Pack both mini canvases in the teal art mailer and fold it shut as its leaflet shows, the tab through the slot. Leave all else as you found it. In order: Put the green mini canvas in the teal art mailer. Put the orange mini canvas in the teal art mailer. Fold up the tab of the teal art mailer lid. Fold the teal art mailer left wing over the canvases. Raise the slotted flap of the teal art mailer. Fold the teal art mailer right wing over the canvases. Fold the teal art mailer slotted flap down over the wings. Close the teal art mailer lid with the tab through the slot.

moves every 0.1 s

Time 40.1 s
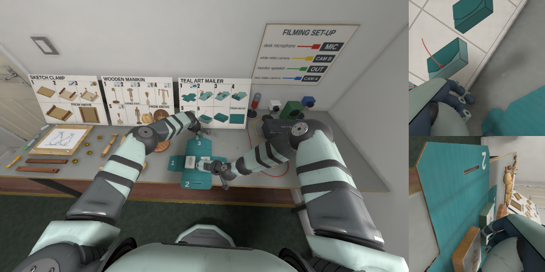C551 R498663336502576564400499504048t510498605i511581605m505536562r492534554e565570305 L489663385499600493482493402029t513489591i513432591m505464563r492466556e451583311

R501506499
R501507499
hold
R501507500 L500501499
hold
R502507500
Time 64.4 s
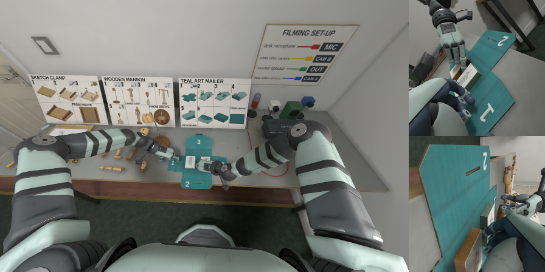C551 R498663336501576565400498504049t507497604i509581605m505536562r492534554e566571306 L452663339509600499400509504030t513490591i513432591m505463562r492466556e397574295

L504504499500499501500
L504505499
L504505499500499500500
L502505499
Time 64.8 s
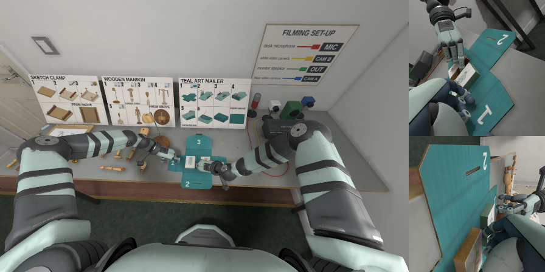C551 R498663336501576565400498504049t507497604i509581605m505536562r492534554e566571306 L453664338509600499400509502030t513490591i513432591m505463562r492466556e398575296

L501505500
L501505500
L501504500
L500504500
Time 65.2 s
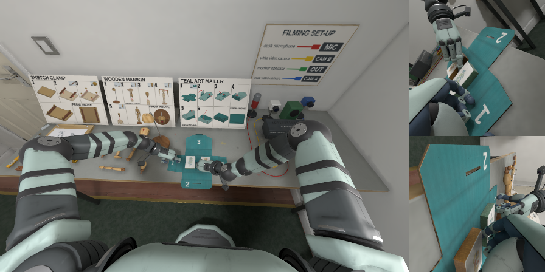C551 R498663336501576565400498504049t507497604i509581605m505536562r492534554e566571306 L454666338509600500400509502030t513490591i513432591m505463562r492466556e398576296

L500505500
L501501500t499500500
hold
hold
